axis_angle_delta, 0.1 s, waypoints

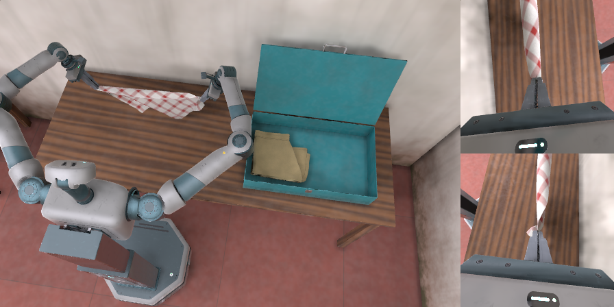R 688 -324 1133, 2 47 -88, 100 -3 0, 2. L 685 232 1132, 1 -34 -94, -100 -4 0, 4. Base. Camera -274 -590 2601, 42 5 -91, 14 -99 1

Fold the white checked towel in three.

right position: 1.5 0.0 -0.8; gripper: 0.1
left position: 1.5 -0.1 -0.7; rotation: 0.99 -0.07 -0.12 0.3; gripper: 0.6
base: 0.0 0.1 0.0
